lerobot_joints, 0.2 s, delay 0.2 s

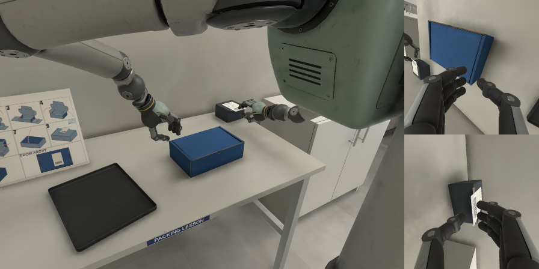R joints 27 38 -63 63 24 -5 60, 720 -319 81, 95 10 -30, 30 3 95, 20, tips 0 -20 144, 23 19 146, 0 18 146, -23 19 146. L joints 76 53 -104 99 -38 5 58, 534 163 158, 14 -52 -84, -22 82 -54, 19, tips 0 19 145, 23 -18 147, 0 -18 147, -23 -18 147. Torso joints 869. Base. Camera -190 439 577, 76 -43 -48, -48 -88 2
{"right_j1.pos": 26.7, "right_j2.pos": 37.9, "right_j3.pos": -63.2, "right_j4.pos": 63.1, "right_j5.pos": 24.3, "right_j6.pos": -4.8, "right_j7.pos": 60.4, "right_grip.pos": 16, "right_thumb_x.pos": 0.0, "right_thumb_y.pos": -19.9, "right_thumb_z.pos": 144.3, "right_index_x.pos": 23.0, "right_index_y.pos": 18.5, "right_index_z.pos": 146.1, "right_middle_x.pos": 0.0, "right_middle_y.pos": 17.8, "right_middle_z.pos": 146.2, "right_ring_x.pos": -23.0, "right_ring_y.pos": 19.2, "right_ring_z.pos": 146.0, "left_j1.pos": 76.4, "left_j2.pos": 53.0, "left_j3.pos": -104.5, "left_j4.pos": 99.3, "left_j5.pos": -38.2, "left_j6.pos": 4.8, "left_j7.pos": 58.1, "left_grip.pos": 15, "left_thumb_x.pos": 0.0, "left_thumb_y.pos": 19.1, "left_thumb_z.pos": 144.9, "left_index_x.pos": 23.0, "left_index_y.pos": -18.0, "left_index_z.pos": 147.0, "left_middle_x.pos": 0.0, "left_middle_y.pos": -17.8, "left_middle_z.pos": 146.8, "left_ring_x.pos": -23.0, "left_ring_y.pos": -17.6, "left_ring_z.pos": 146.7, "t1.pos": 868.9, "forward.pos": 0.0, "left.pos": 0.0, "turn_left.pos": 0.0}

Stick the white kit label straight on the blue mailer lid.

{"right_j1.pos": 30.1, "right_j2.pos": 33.6, "right_j3.pos": -62.5, "right_j4.pos": 55.7, "right_j5.pos": 21.6, "right_j6.pos": -2.5, "right_j7.pos": 60.6, "right_grip.pos": 11, "right_thumb_x.pos": 0.0, "right_thumb_y.pos": -18.6, "right_thumb_z.pos": 144.4, "right_index_x.pos": 23.0, "right_index_y.pos": 17.3, "right_index_z.pos": 146.5, "right_middle_x.pos": 0.0, "right_middle_y.pos": 16.4, "right_middle_z.pos": 146.5, "right_ring_x.pos": -23.0, "right_ring_y.pos": 16.9, "right_ring_z.pos": 146.3, "left_j1.pos": 76.4, "left_j2.pos": 53.0, "left_j3.pos": -104.5, "left_j4.pos": 99.4, "left_j5.pos": -38.2, "left_j6.pos": 4.8, "left_j7.pos": 58.1, "left_grip.pos": 16, "left_thumb_x.pos": 0.0, "left_thumb_y.pos": 19.6, "left_thumb_z.pos": 145.0, "left_index_x.pos": 23.0, "left_index_y.pos": -17.7, "left_index_z.pos": 147.1, "left_middle_x.pos": 0.0, "left_middle_y.pos": -18.1, "left_middle_z.pos": 147.0, "left_ring_x.pos": -23.0, "left_ring_y.pos": -17.8, "left_ring_z.pos": 147.1, "t1.pos": 868.9, "forward.pos": -0.2, "left.pos": 0.1, "turn_left.pos": 0.0}
